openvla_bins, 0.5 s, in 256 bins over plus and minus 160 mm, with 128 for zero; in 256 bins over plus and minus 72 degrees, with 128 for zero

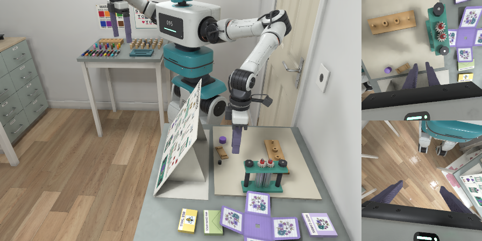R -287 -410 1325, 3 84 55, 61 42 -68, 128. L 195 94 961, 3 84 54, -12 54 -83, 27. Base. Camera 1539, -3 -84 -55

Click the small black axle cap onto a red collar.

128 128 128 128 128 128 255 98 157 187 128 128 128 53 128 128 128
